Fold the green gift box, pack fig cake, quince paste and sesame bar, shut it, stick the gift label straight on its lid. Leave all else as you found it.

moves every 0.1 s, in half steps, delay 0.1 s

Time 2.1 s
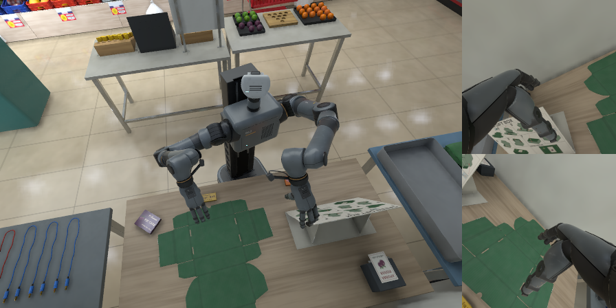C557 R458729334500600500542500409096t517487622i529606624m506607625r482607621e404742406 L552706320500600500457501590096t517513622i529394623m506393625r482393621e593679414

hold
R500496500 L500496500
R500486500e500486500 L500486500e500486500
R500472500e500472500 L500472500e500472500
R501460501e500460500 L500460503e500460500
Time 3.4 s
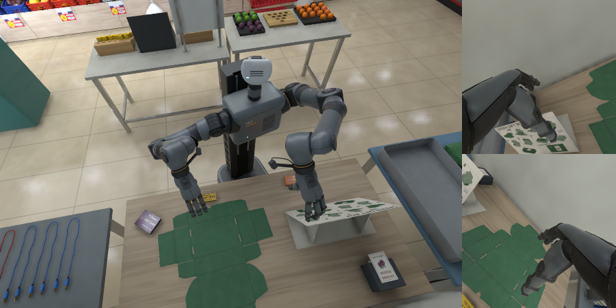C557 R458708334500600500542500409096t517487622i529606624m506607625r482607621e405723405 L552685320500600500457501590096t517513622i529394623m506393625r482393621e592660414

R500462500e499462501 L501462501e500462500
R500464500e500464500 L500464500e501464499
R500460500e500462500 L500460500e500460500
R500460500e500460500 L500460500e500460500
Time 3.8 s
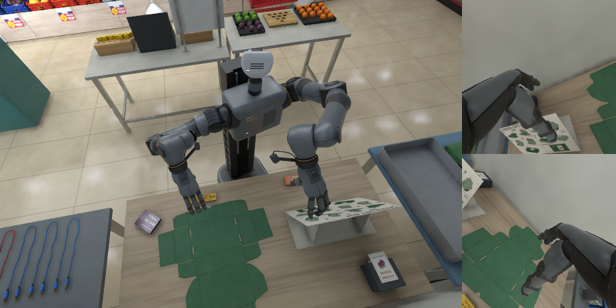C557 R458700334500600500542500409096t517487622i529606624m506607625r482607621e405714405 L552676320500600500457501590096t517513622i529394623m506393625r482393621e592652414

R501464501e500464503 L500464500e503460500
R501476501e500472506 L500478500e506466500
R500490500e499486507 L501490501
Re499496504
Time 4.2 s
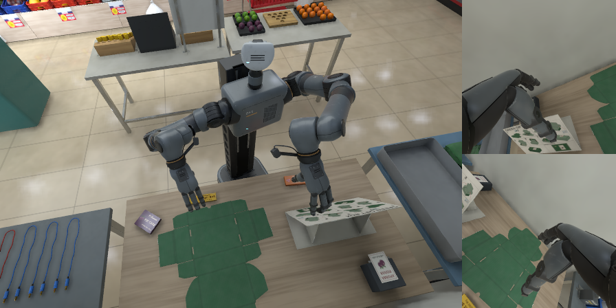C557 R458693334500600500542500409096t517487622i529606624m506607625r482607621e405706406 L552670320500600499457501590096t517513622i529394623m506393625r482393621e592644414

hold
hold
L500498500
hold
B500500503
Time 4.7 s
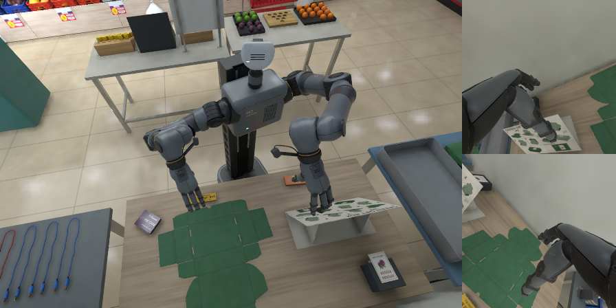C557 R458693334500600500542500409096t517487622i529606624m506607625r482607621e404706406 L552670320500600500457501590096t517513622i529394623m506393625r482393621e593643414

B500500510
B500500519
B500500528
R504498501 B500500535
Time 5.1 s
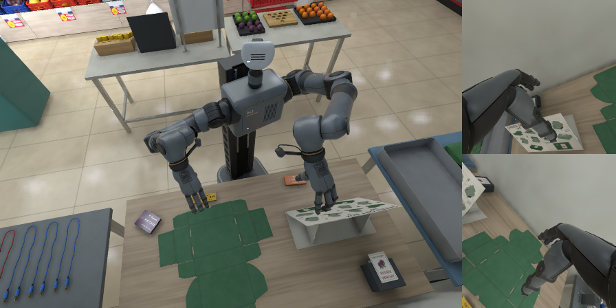C557 R462693332501600500545500411096t517487622i529606623m506607625r482607621e406706403 L557670321501600500454501589096t517513622i529394623m506393625r482393621e594643416

R504498501 L504500501 B500500542
L504498501 B500500548
B500500554
R503500500 B500500559
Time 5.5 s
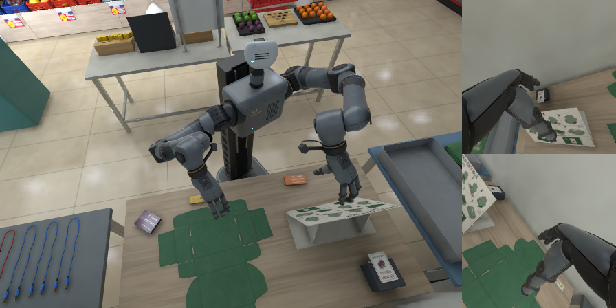C557 R481693326500600501557500418096t517487622i529606624m506607625r482607621e415706390 L576670328501600500443501582096t517513622i529394623m506393625r482393621e600643426

L501500501 B500500565
B500500571
R501498501 L503500503 B500500575
B500500577
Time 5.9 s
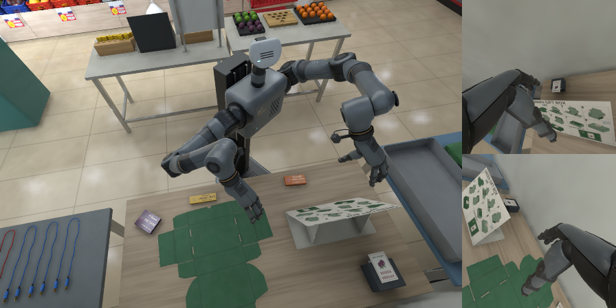C557 R510693322500600501572500431096t517487622i529606623m506607625r482607621e431706372 L603670343501600500428501569096t517513622i529394623m506393625r482393621e606643443

B500500580
B500500584
B500500585
B500500584
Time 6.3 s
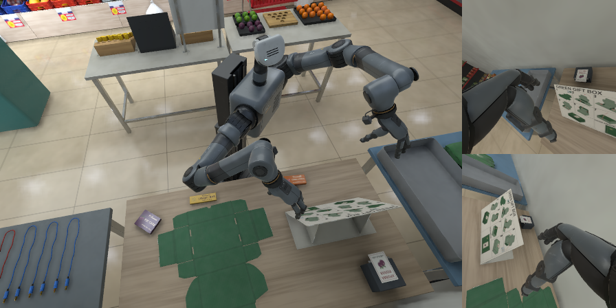C557 R546693325500600501587500450096t517487622i529606624m506607625r482607621e456706355 L631670368501600500413501549096t517513622i529394623m506393625r482393621e610643465

B500500584
B500500583
B500500582
B500500580
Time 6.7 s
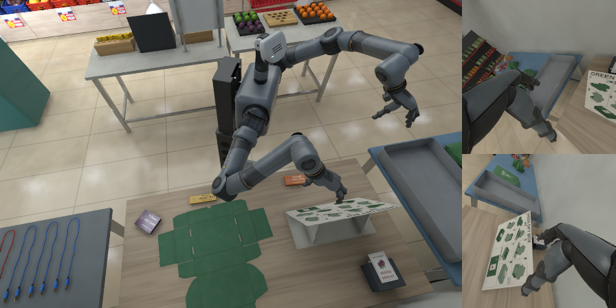C557 R580693337500600501596500473096t517487622i529606623m506607625r482607621e486706344 L652670400501600500404501526096t517513622i529394623m506393625r482393621e607643489

B500500575
B500500571
B500500566
B500500561
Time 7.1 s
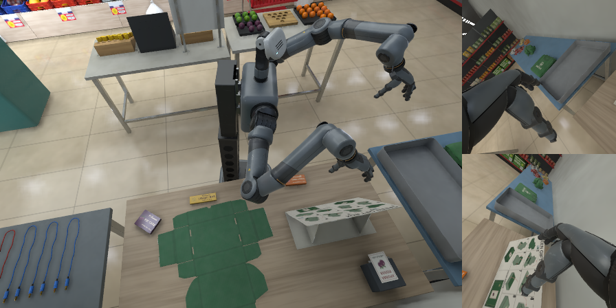C557 R607693355500600501600500495096t517487622i529606623m506607625r482607621e515705341 L663670432500600500400500504096t517513622i529394623m506393625r482393621e600643509

B500500555
L499500499 B500500549
B500500542
R499500499 B500500535
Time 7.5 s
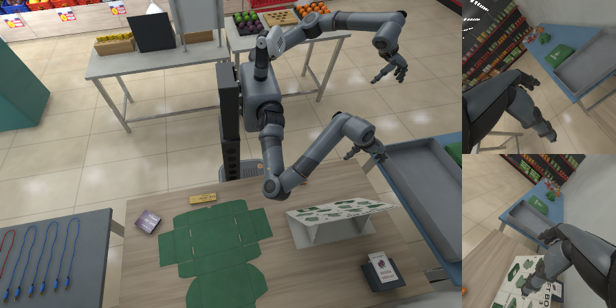C557 R624693371500600500599500511096t517487622i529606623m506607625r482607621e537705342 L667670456501600500401501488096t517513622i529394623m506393625r482393621e592643523

R497500497 L499498499 B500500528
L500498497 B500500520
B500500512
R499500499 L498500496 B499500504
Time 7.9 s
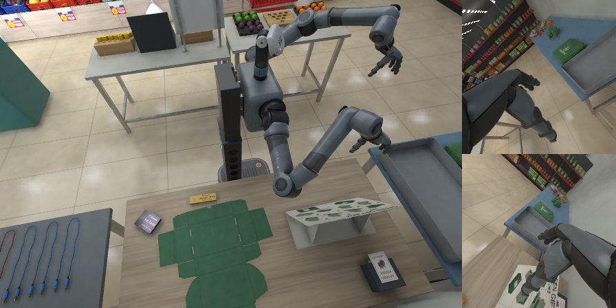C557 R631693380500600500598500519096t517487622i529606623m506607625r482607621e548706345 L668670468501600500402501480096t517513622i529394623m506393625r482393621e586643529

B493500500
B483500499
B472500499
B462500500
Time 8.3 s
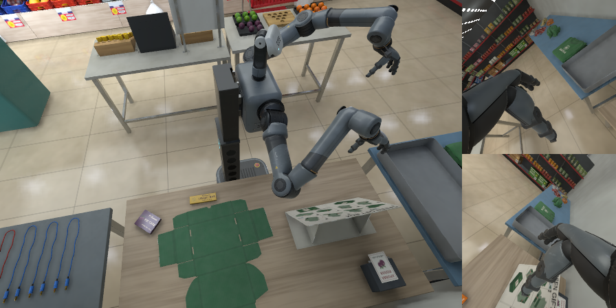C557 R628694379499600500598501519096t517487622i529606623m506607625r482607621e545706344 L664671467500600500402500480096t517513622i529394623m506393625r482393621e583643529

B452500500
R493496499 B445500500
B439500501
B436500501
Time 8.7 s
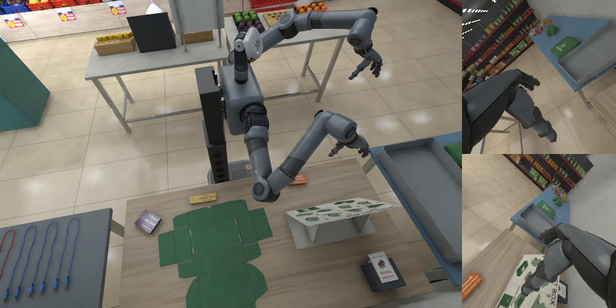C557 R605693375500600500598500519096t517487622i529606623m506607625r482607621e526706341 L642670463500600500402501480096t517513622i529394623m506393625r482393621e563643525

B433500501
B434500501
B436500501
B441500501
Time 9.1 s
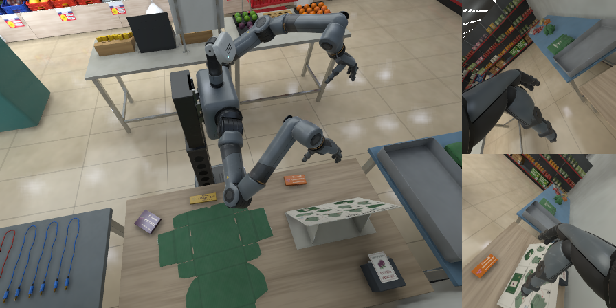C557 R577693369500600501598500520096t517487622i529606623m506607625r482607621e498706335 L613670457501600500402501480096t517513622i529394623m506393625r482393621e535643519

B446500501
B454500501
B464500500
B475500500
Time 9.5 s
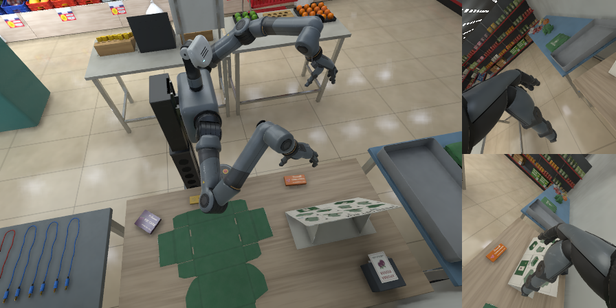C557 R555693365500600501598500520096t517487622i529606623m506607625r482607621e476706330 L591669453501600500402501480096t517513622i529394623m506393625r482393621e512643515

B486500500
B496500499
B500500494
B501500487
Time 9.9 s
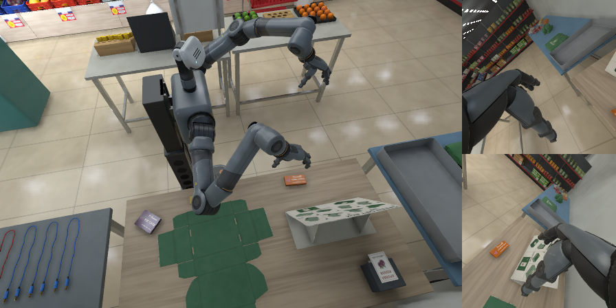C557 R551693364500600501598500520096t517487622i529606623m506607625r482607621e469706329 L586670452501600500402501480096t517513622i529394623m506393625r482393621e505643513

B500500479
R493498496 L493496496 B500500471
B500500464
L498500496 B500500458
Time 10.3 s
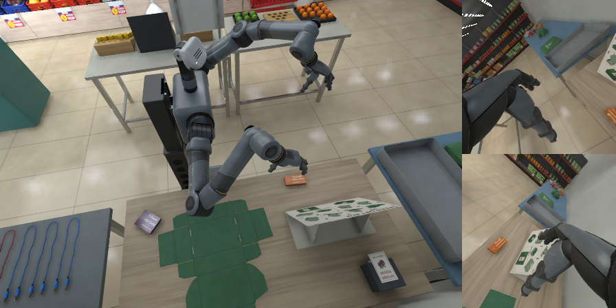C557 R545693356500600500599500513096t517487622i529606623m506607625r482607621e462706327 L586670442501600500401501486096t517513622i529394623m506393625r482393621e508643510

B500500453
B500500448
R499500499 B500500443
B500500437
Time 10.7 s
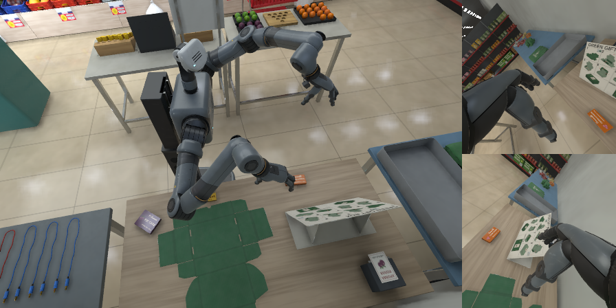C557 R530693341500600501600500498096t517487622i529606623m506607625r482607621e445706325 L584670419500600500400500501096t517513622i529394623m506393625r482393621e516643499

R496500499 L497498497 B500500432
B500500428
B500500424
B500500422
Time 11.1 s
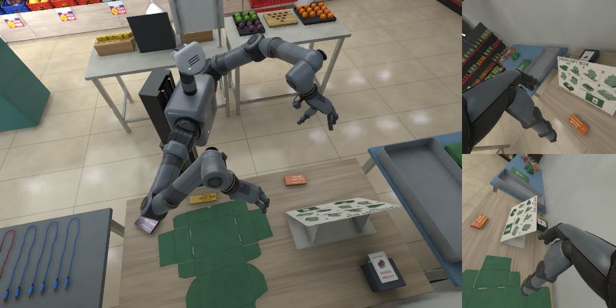C557 R505693324500600501597500478096t517487622i529606623m506607625r482607621e419706325 L574670389501600500402500522096t517513622i529394623m506393625r482393621e524643481

R499498501 B500500419
B500500416
B500500415
B500500415
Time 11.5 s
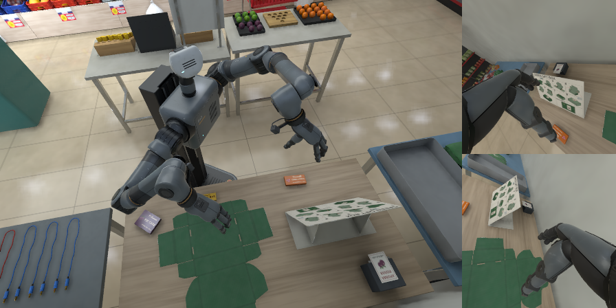C557 R472693310500600501589500455096t517487622i529606623m506607625r482607621e389706333 L555670357501600500411501545096t517513622i529394623m506393625r482393621e528643459

B500500414
B500500415
R499500501 B500500416
B500500418
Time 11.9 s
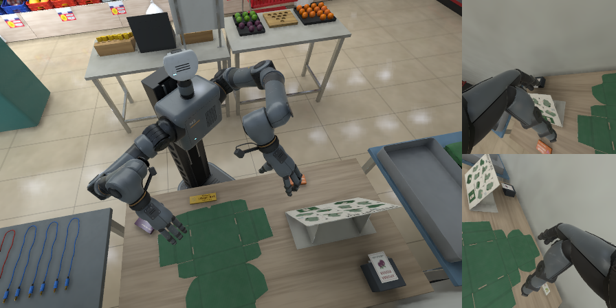C557 R435693306500600501575500434096t517487622i529606623m506607625r482607621e361706348 L527670330501600500425500566096t517513622i529394623m506393625r482393621e527643435

B500500421
R501498501 B500500423
B500500427
B500500431
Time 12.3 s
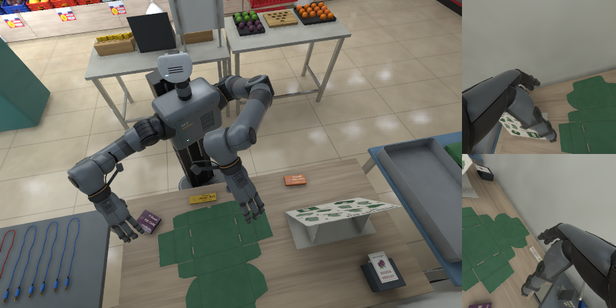C557 R401693310500600501557500418096t517487622i529606623m506607625r482607621e338706369 L496670311501600500442501582096t517513622i529394623m506393625r482393621e521643413

B500500436
B500500441
B500500447
R503500500 B500500453
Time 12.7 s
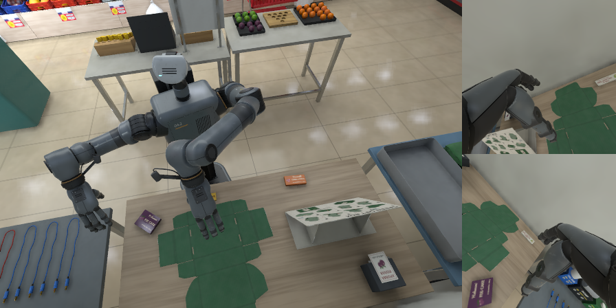C557 R375693319501600500541500409096t517487622i529606623m506607625r482607621e324706389 L468670302501600500459501591096t517513622i529394623m506393625r482393621e512643397

L504500501 B500500459
B500500465
R503498500 B500500471
B500500479
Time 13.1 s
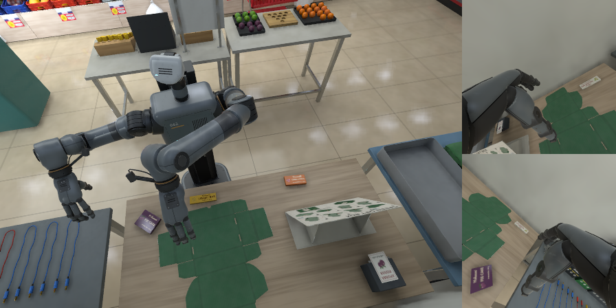C557 R359693327501600500529500404096t517487622i529606623m506607625r482607621e317706404 L451670300500600499470501595096t517513622i529394623m506393625r482393621e505643388

B500500486
R503500500 L504500501 B500500493
hold
hold
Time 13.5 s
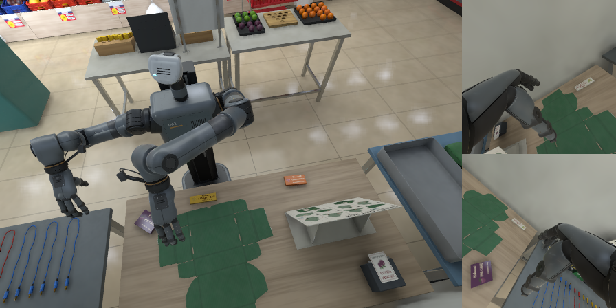C557 R355693330501600500526500403096t517487622i529606623m506607625r482607621e315706410 L445670299500600499474501596096t517513622i529394623m506393625r482393621e502643384

hold
hold
hold
L499502501
L494508500502500507500
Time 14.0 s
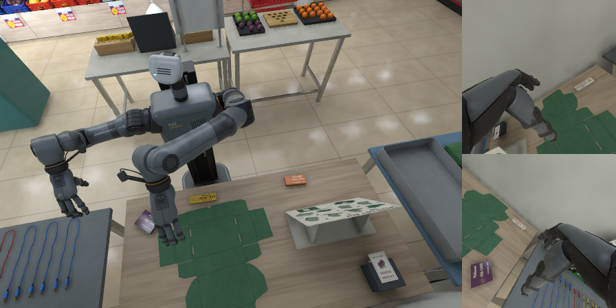C557 R355693330501600500526500403096t517487622i529606623m506607625r482607621e315706410 L445670299500600499474501596096t517513622i529394623m506393625r482393621e502643384

L484518499503500514500
L475530501505500524500
L462540502508498535500e522526488
L453546505512494548500e527532487
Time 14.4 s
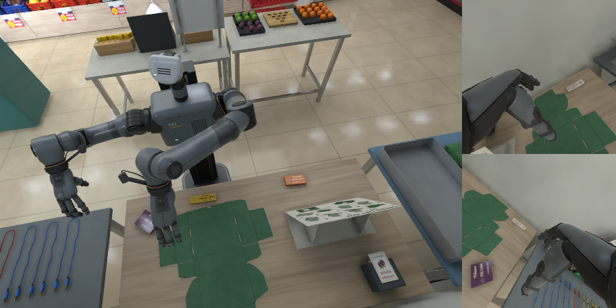C557 R355693330501600500526500403096t517487622i529606623m506607625r482607621e315706410 L441675300487599502474494596096t517513622i529394623m506393625r482393621e504645383

L445546508517492558500e532542484
L440544514523488566500e538552484
L435538518530482576500e542560485
L438526521537474585500e546568486
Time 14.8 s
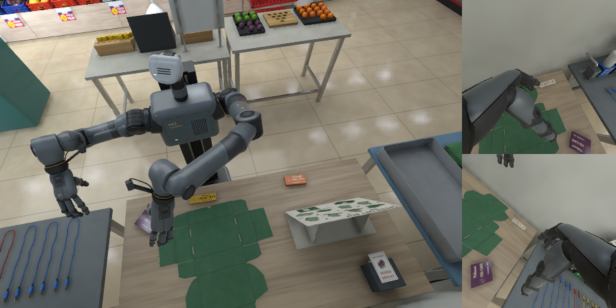C557 R355693330501600500526500403096t517487622i529606623m506607625r482607621e315706410 L426684302445582513475469592096t517513622i529394623m506393625r482393621e510654380

L447510518547468592500e551578490
L464496512559462598500e554586496
L484484502569456602500e555592503
L511480488580450604500e554600510
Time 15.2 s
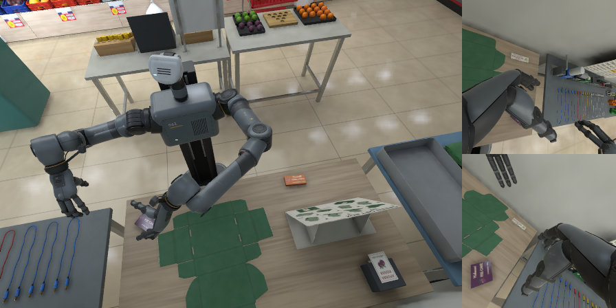C557 R355693330501600500526500403096t517487622i529606623m506607625r482607621e315706410 L415683306403522513492425566096t517513622i529394623m506393625r482393621e520670378

L540482472592448604500e554602519
L570496459601446605500e556604534
L596520448609444606500e552606541
L616550445616444605500e548604551
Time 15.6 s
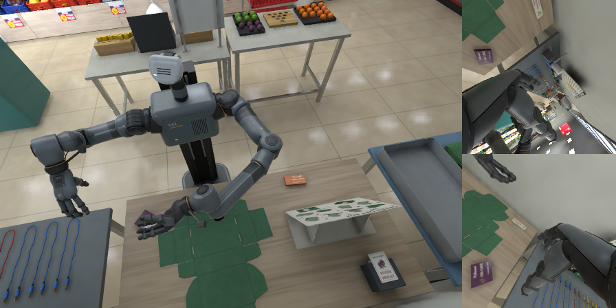C557 R355693329501600500526500403096t517487622i529606623m506607625r482607621e315706410 L426678297419455463545411510096t517513622i529394623m506393625r482393621e532691382

L632586449621446605500e544602561
L636620461623446603500e540594568
L631650484621446599500
L625674511621446599500
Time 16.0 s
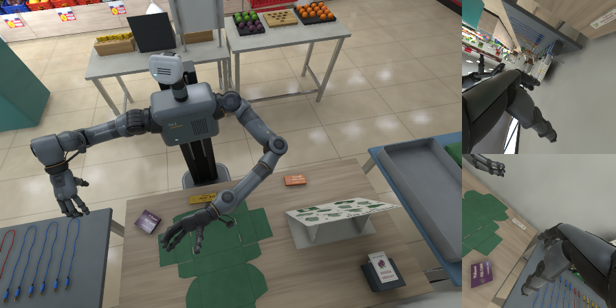C557 R355693330501600500526500403096t517487622i529606623m506607625r482607621e315706410 L456700285479479405596476484096t517513622i529394623m506393625r482393621e542711394

L618680535618444593500e526574589
L616660555608442581500e525556587
R499500501 L613628567595442566500e525536581
L606588571579448548500e523520572
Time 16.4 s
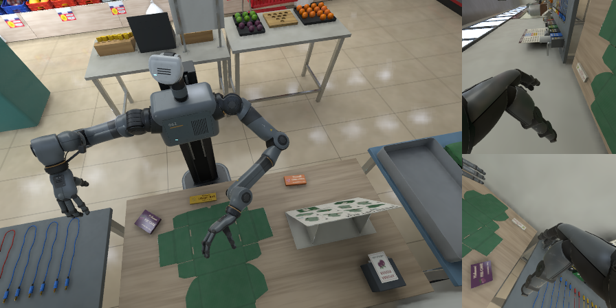C557 R355693330501600500526500403096t517487622i529606623m506607625r482607621e315706410 L483738294508557418587536533096t517513622i529394623m506393625r482393621e548725413

L594562576569456535500e523506563
L580546582561464525500e521500556
L561532583556474520500e518496548
L546526585551480516500e517492543
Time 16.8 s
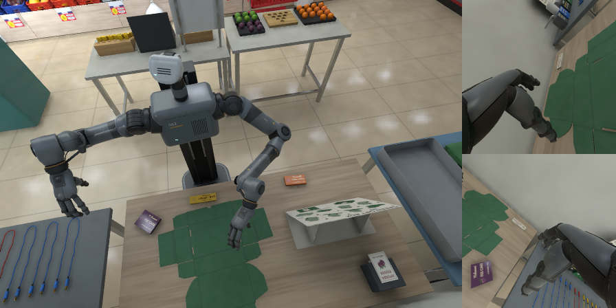C557 R355693330501600500526500403096t517487622i529606623m506607625r482607621e315706410 L502752312508590458562529573096t517513622i529394623m506393625r482393621e553728427

L534520583544484512500e514490538
L523514574538488509500e512492531
L516508565533492506500e509492525
L511504552526496505500e507492518
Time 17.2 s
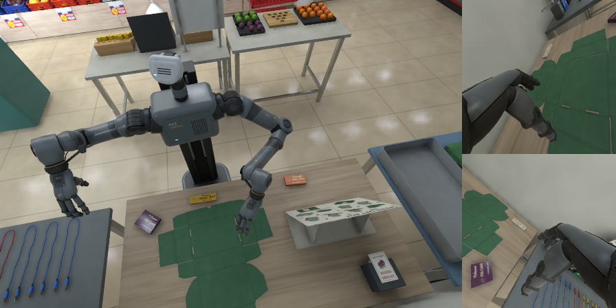C557 R355693330501600500526500403096t517487622i529606623m506607625r482607621e315706410 L508756330502599488551510585096t517513622i529394623m506393625r482393621e556726436

R501500499 L509502539520498502500e506494514
L505502524513498501500
L502500510
hold
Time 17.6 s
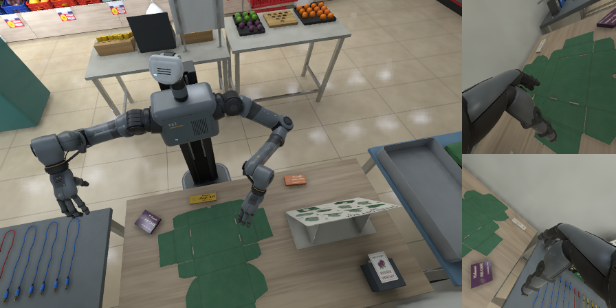C557 R355693330500600500526500403096t517487622i529606623m506607625r482607621e315706409 L510757338500600500549500587096t517513622i529394623m506393625r482393621e557725439

hold
R510518487501496499500
R523536473503492497500
R533548462501488496500
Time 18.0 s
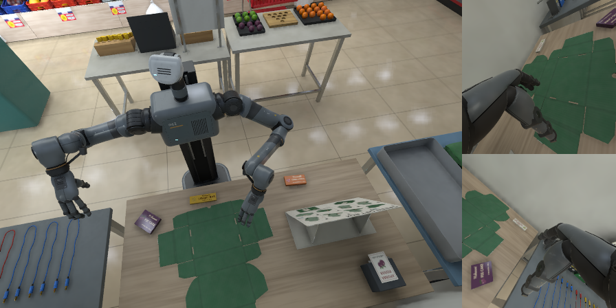C557 R357696328501600501528501404096t517487622i529606623m506607625r482607621e315706409 L510757338500600500549500587096t517513622i529394623m506393625r482393621e557725439

R539552462501486496500
R546558461501484496500
R553562462500482497500
R561568465500480497500
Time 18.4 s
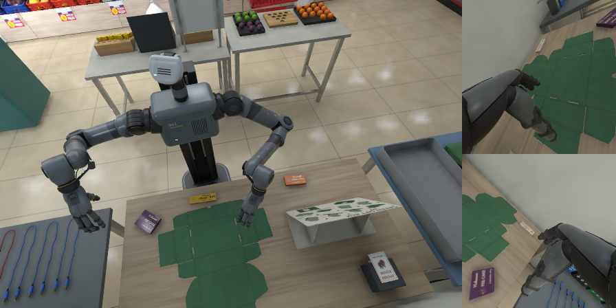C557 R366708319504600503538502408096t517487622i529606623m506607625r482607621e315705407 L510757338500600500549500587096t517513622i529394623m506393625r482393621e557725439

R569570466500480497500
R574570469500478497500
R580570474500476497500
R587570481497476497500
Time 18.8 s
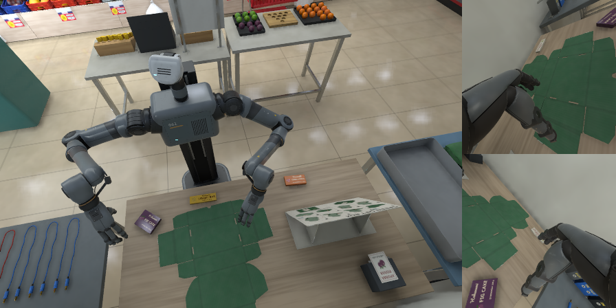C557 R381723312504600505553502415096t517487622i529606623m506607625r482607621e316701401 L510757338500600500549500587096t517513622i529394623m506393625r482393621e557725439

R587570487497476497500
R589568494496474499500
R590566498496474499500
R591562504496474499500
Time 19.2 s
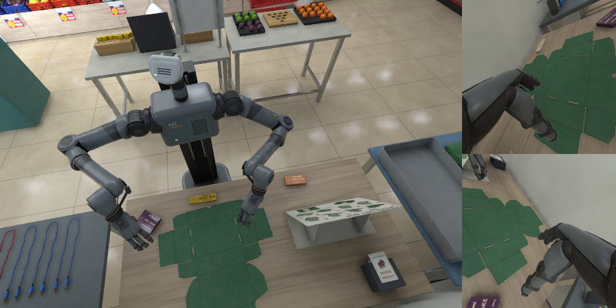C557 R400738310503600504568501427096t517487622i529606623m506607625r482607621e319696391 L510757338500600500549500587096t517513622i529394623m506393625r482393621e557725439

R587558511496474502500
R584554516496474502500
R578550519494474500500
R567544520494478500500
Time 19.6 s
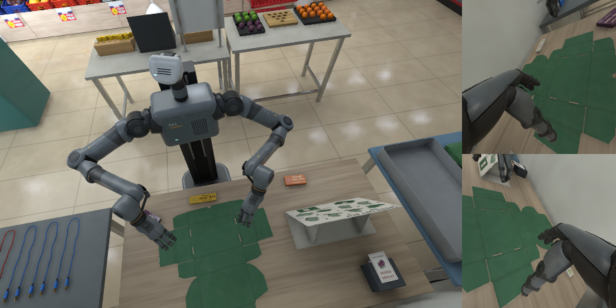C557 R418751312501600502581501441096t517487622i529606623m506607625r482607621e326708380 L510757338500600500549500587096t517513622i529394623m506393625r482393621e557725439

R556536520496482502500
R533522515497488500500
hold
hold
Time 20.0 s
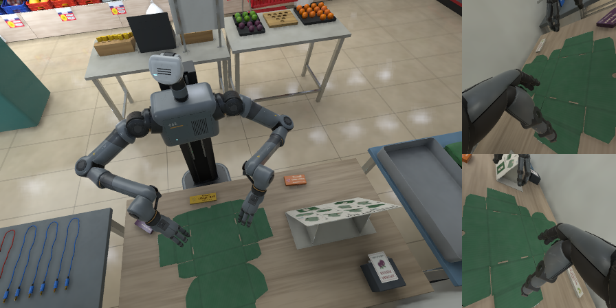C557 R428757315500600500587500451096t517487622i529606623m506607625r482607621e332715376 L510757338500600500549500587096t517513622i529394623m506393625r482393621e557725439

hold
hold
hold
Rm500499500
Rm500485500r501492501
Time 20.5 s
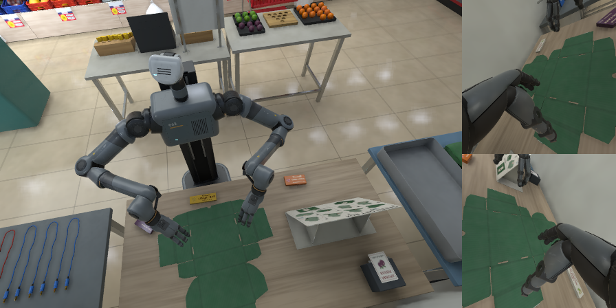C557 R428757315500600500587500451096t517487622i529606623m506607625r482607621e332715376 L510757338500600500549500587096t517513622i529394623m506393625r482393621e557725439

Rm500453486r503463497
Ri500499500m500446466r505438472
R501500499m500460455r504448451
Rm500483466r501475457
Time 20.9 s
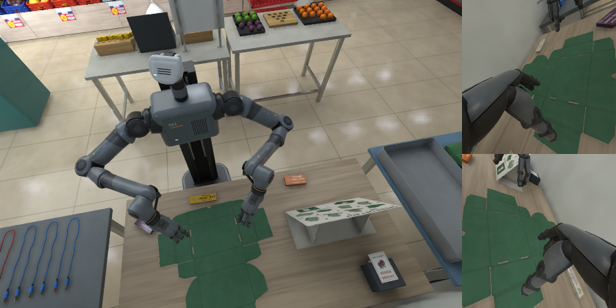C557 R428757315500600500587500451075t517487622i529605624m506553600r487552605e332715376 L510757338500600500549500587096t517513622i529394623m506393625r482393621e557725439

Rm500495484r500495478
Rr500499493
Rr500500495
R510508512500506500500t500505502i499490502r500501496 L487508490500510500500
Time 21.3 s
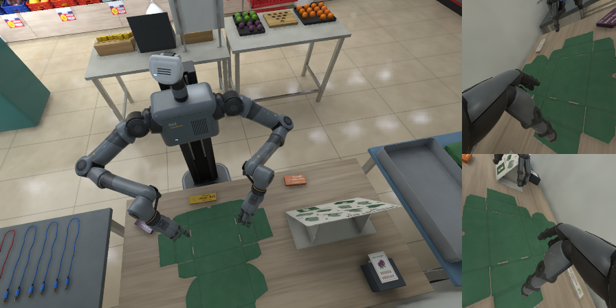C557 R428757315500600500587500451071t517487622i529605624m506544575r487539571e332715376 L510757338500600500549500587096t517513622i529394623m506393625r482393621e557725439

R530520532499516499500t500511502i498484500r500501497 L463526473500528500500
R542530546497522497500t500511501i499485497 L441538458500540500500
R545532548496524496500t500510500i499489491 L435540455500544500500
R548534551494526497500t500509495i499489485 L437540456500544500500
